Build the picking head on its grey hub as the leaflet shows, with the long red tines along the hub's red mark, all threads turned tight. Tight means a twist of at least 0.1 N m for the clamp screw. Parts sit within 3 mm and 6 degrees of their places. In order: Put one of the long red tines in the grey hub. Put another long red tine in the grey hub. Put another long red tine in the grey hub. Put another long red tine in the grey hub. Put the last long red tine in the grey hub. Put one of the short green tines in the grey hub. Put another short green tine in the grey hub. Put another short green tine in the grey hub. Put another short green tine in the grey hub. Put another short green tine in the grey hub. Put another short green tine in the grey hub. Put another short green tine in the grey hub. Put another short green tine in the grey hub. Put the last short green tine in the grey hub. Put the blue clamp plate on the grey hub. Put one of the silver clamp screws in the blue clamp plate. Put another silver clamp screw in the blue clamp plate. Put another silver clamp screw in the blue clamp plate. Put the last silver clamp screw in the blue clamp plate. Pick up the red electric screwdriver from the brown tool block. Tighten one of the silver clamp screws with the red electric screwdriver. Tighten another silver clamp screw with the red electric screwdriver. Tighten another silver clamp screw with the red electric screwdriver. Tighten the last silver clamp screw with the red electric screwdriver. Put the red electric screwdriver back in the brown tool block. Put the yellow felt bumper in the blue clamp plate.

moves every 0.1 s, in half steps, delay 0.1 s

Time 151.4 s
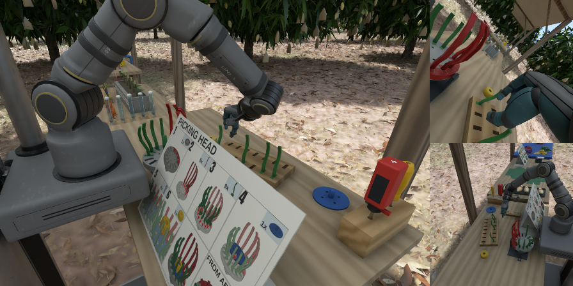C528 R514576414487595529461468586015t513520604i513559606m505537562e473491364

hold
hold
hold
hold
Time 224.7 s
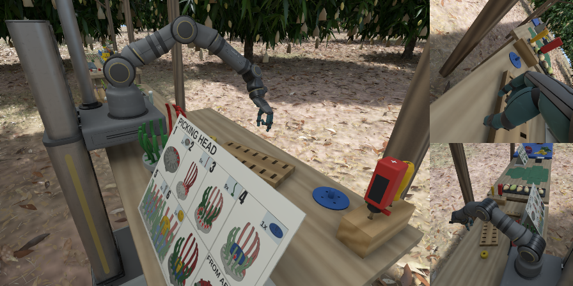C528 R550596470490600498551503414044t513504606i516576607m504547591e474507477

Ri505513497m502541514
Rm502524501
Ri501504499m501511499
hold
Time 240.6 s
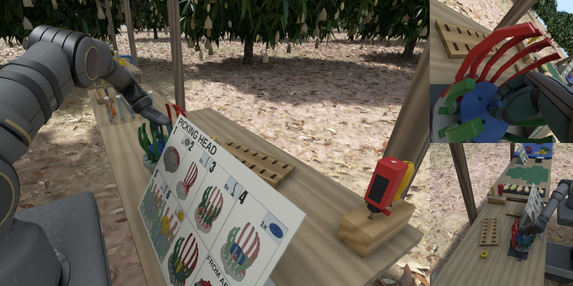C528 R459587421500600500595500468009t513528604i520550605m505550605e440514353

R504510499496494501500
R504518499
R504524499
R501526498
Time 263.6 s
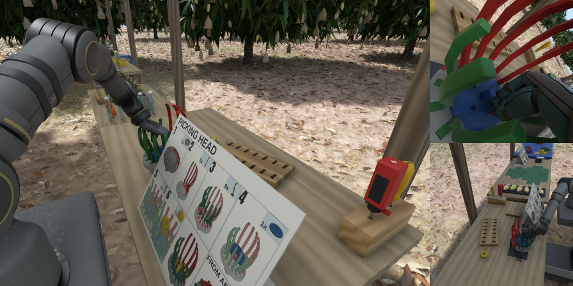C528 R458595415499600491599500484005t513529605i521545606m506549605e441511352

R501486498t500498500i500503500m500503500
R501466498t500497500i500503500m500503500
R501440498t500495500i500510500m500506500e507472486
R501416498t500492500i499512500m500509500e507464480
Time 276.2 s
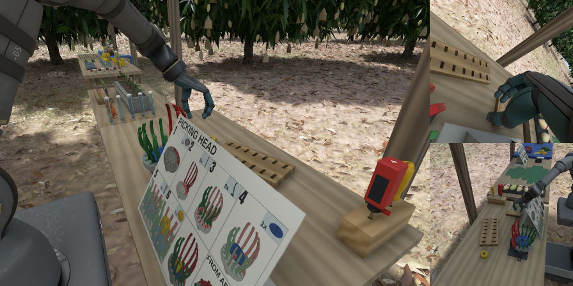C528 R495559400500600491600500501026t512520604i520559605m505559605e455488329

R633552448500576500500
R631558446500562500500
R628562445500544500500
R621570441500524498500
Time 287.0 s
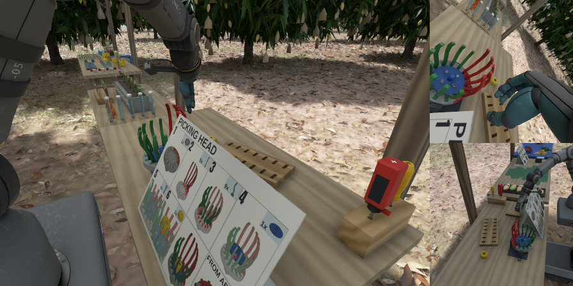C528 R490553399507600500502500600026t513520604i520558605m506559605e471483300

R624526403501540504500
R622532403500540502500
R620534402500540502500
R620536402500538502500e515510461
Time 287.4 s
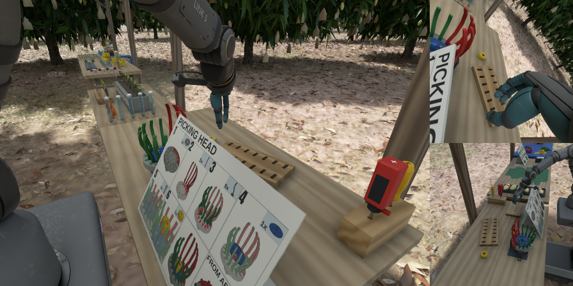C528 R511558382505600499525500597026t513520604i520558605m506559605e471482292

R619536400500538502500e520516464
R619536400500538502500
R619534398500538502500
R617528398500538502500
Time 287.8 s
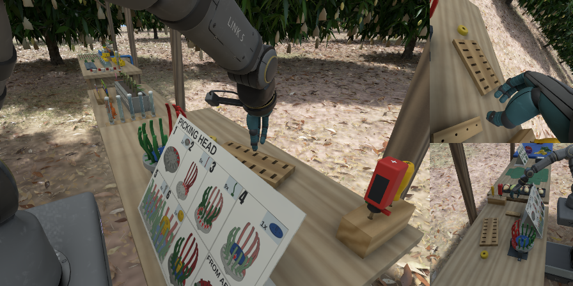C528 R531564365503600499546500589026t513520604i520558605m506559605e475485286

R616522397500538502500
R616512395500534502500
R613500393500528502500
R608486395500520500500
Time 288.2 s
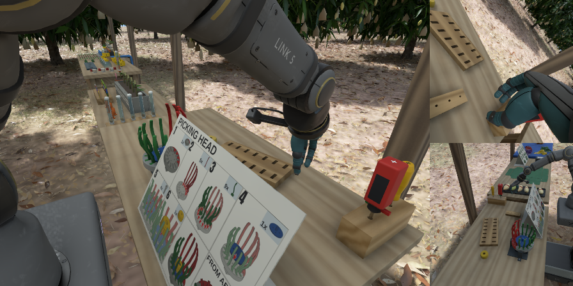C528 R551567347501600499563500577026t513520604i520558605m506559605e479490281

R599474403500512500500
R578474425
R553480449
R528488472
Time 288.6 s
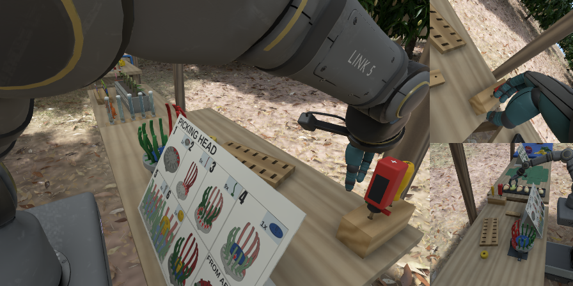C528 R565563333501600499567500574026t513520604i520558605m506559605e483496276

R512494489
hold
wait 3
R500500502
R499500504
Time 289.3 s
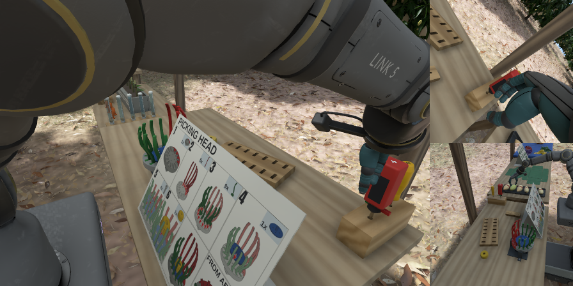C528 R567562332501600499567500574026t513520604i520558605m506559605e484496275

hold
hold
hold
hold
B496502500
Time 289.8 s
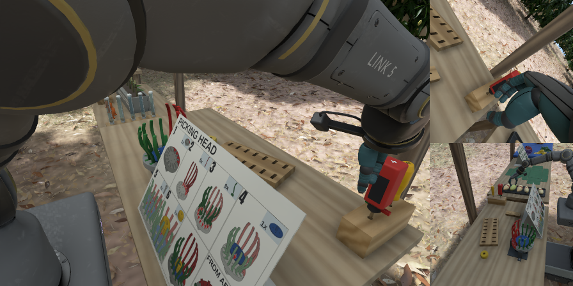C528 R567562332501600499567500574026t513520604i520558605m506559605e484496276

B485507500
B470514500
B458519501
B452522501
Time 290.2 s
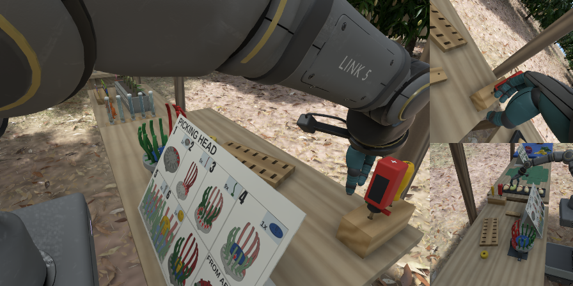C528 R556563331501600499567500574026t513520604i520558605m506559605e473496275

B454521501
R502500500 B464517500
B480509500
B494508500
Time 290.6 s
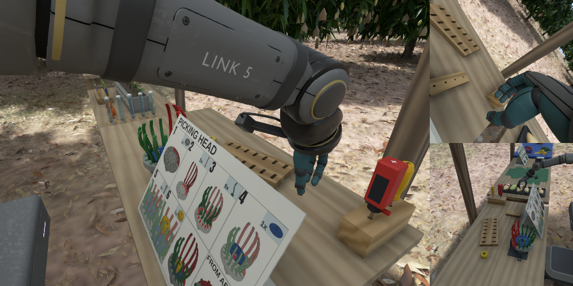C528 R539562330502600499567500574026t513520604i520558605m506559605e457496273

B500518500
B501535500
B500547500
B500548500
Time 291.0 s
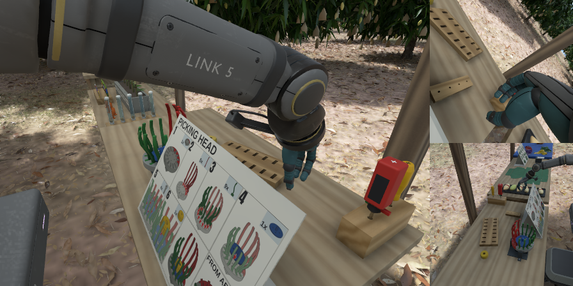C528 R534562340501600499567500574026t513520604i520558605m506559605e451496283

B500540500
B500524500
B504509500
B514502500
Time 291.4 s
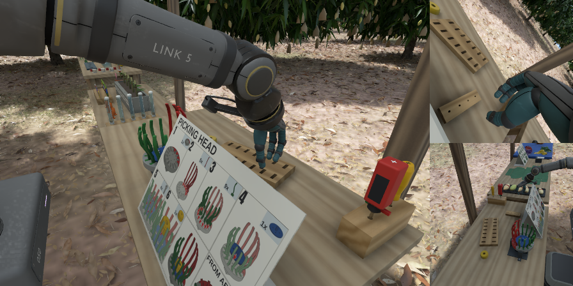C528 R528562350502600498567500574026t513520604i520558605m506559605e446496293

B528504500
B542508500
B553511500
B561512500
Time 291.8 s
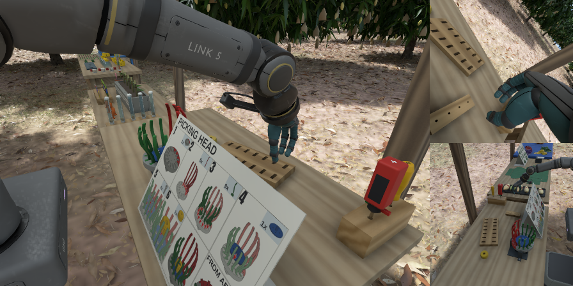C528 R540562359501600499567500574026t513520604i520558605m506559605e457496303

B565513500
B565513501
B562513501
B555511500
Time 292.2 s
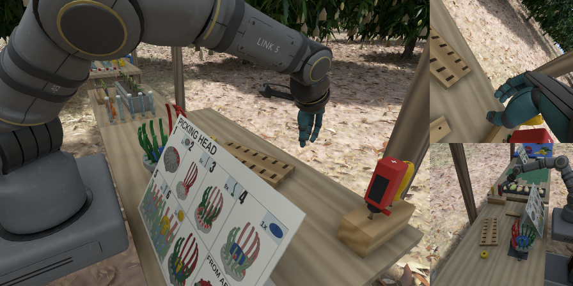C528 R560562377501600499567500574026t513520604i520558605m506559605e477496320

B545509500
B532507500
B517504500
hold
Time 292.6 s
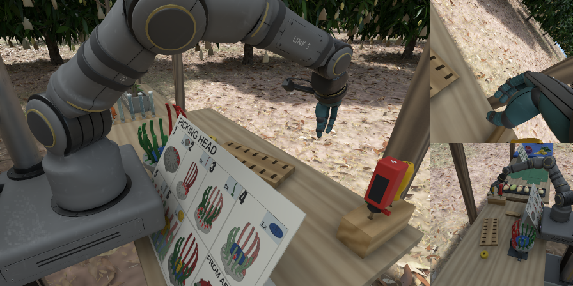C528 R571563387501600498567501574026t513520604i520558605m506559605e488496330

hold
hold
hold
hold
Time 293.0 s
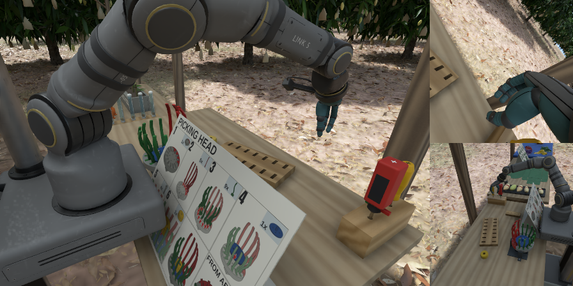C528 R571562386501600499567500574026t513520604i520558605m506559605e488496330

hold
R501498498t500499500i500501500
R509496487t500493500i500507500m500506500
R519492470500502500500t500488500i500512500m500512500
R535486444500512500500t500484500i500516500m500516500
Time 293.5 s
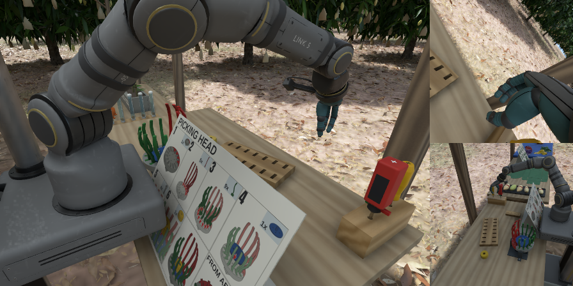C528 R571562385501600499567500574032t513517604i520562605m506562605e488497329

R548478420502524501500t500482500i500517500m500517500
R563470398502540501500
R573464387504546501500
R575464386502540501500
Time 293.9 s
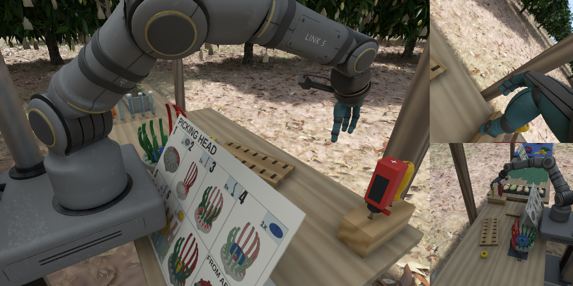C528 R580558371500600500578500563069t513499605i520580605m506580605e489498327

R568470394502526500500
R553490415500514500500
R536510439
R521528468
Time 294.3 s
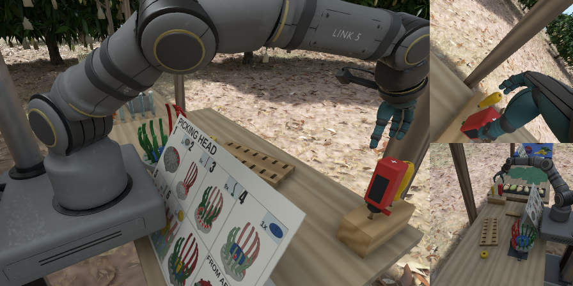C528 R591554354500600501587500550072t513497604i520581605m506581605e493505327

R509534487
R501528498
hold
R500504500
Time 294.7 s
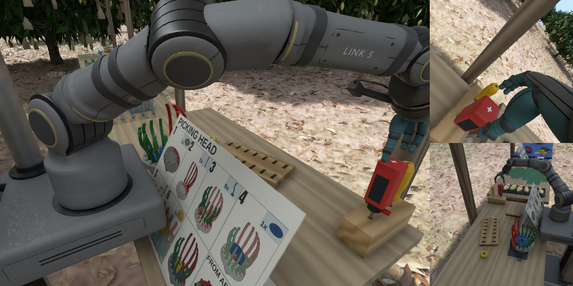C528 R593559351500600501587500550072t513497604i520581605m506581605e494507326

hold
hold
R500516500500498500500t500504500i500497500m500497500
R498534500t500506500i500495500m500495500
R498558499500496500500i500495500m500495500
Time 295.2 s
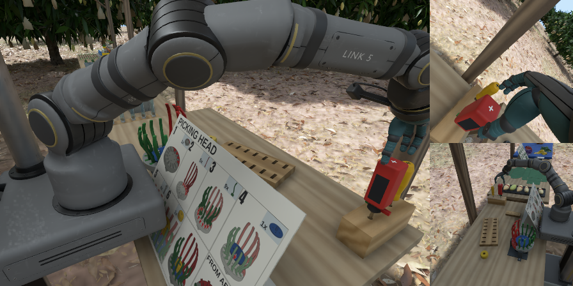C528 R593561351500600501587500550068t513499604i520580605m506580605e494508325

R500568500t500505500i500495500m500495500
R500568500t500505500i500495500m500495500
R500560502t500505500i500495500m500495500
R500542500t500505500i500495500m500495500
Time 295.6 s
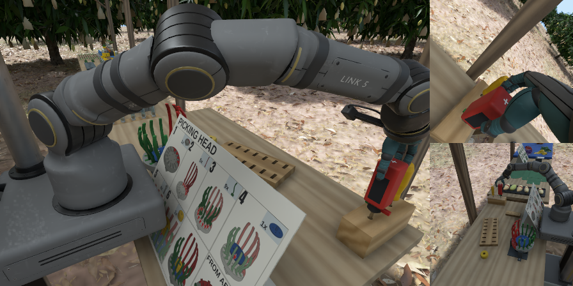C528 R593572351500600501586500551055t513505604i520573605m506573605e495511324

R500528500t500505500i500495500m500495500
Rt500505500i500495500m500495500
Rt500505500i500495500m500495500
Rt500504500i500495500m500495500
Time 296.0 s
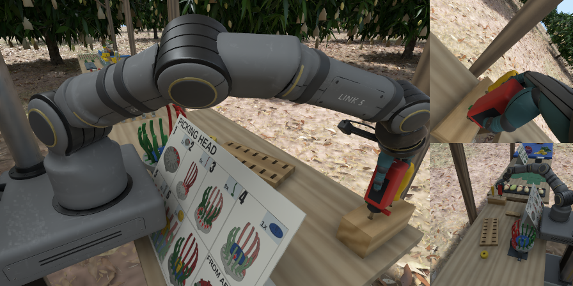C528 R593577351500600501586500551044t513511604i520567605m506567605e496512324

Rt500504500i500495500m500495500
Rt500499500i501500500m500495500
Rt501514498i500494499m500494498
R500500500t502529493i499487497m499489496
R500498500t504539486i498481495m499483493
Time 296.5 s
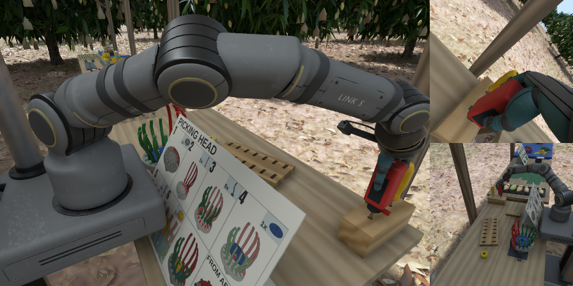C528 R593577351500600501586500551038t513513604i520563605m506563605e496512324

R500484500
R500464500t504538485i498479494m499480493
R500432500e490478500
R500406500e489474505
